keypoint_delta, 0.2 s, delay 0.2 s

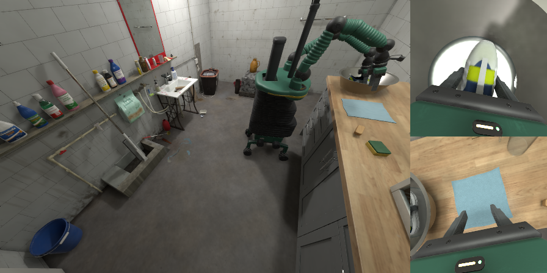R 1146 560 937, 30 94 -15, -45 0 -89, 65. L 1380 689 1218, 30 94 -16, -47 0 -88, 79. Base. Camera 1648, -7 71 70, 100 9 0

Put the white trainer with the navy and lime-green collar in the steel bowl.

R500500500 L500506501505501508496501491 B500500500
